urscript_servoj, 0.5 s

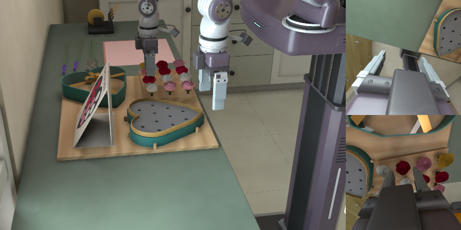R joints 8 52 27 94 1 8 -9, 413 -238 105, -1 0 -100, 0 -100 0, 51. L joints 14 17 32 123 1 9 -9, 317 250 239, -1 -1 -100, 10 -100 0, 94. Torso joints 873. Base. Camera 586 1282 769, -14 -86 -48, -99 16 1
servoj([0.1411, 0.9025, 0.4644, 1.6426, 0.0239, 0.1390, -0.1633]) # right
rq_move(117) # right
servoj([0.2377, 0.3054, 0.5498, 2.1390, 0.0209, 0.1543, -0.1619]) # left
rq_move(0) # left
set_torso([0.873])
set_base([0.000, 0.000, 0.0000])

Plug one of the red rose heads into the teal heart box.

servoj([0.1414, 0.9102, 0.4638, 1.6353, 0.0224, 0.1364, -0.1620]) # right
servoj([0.2350, 0.3070, 0.5472, 2.1360, -0.0016, 0.1618, -0.1348]) # left
set_base([0.000, 0.000, 0.0001])
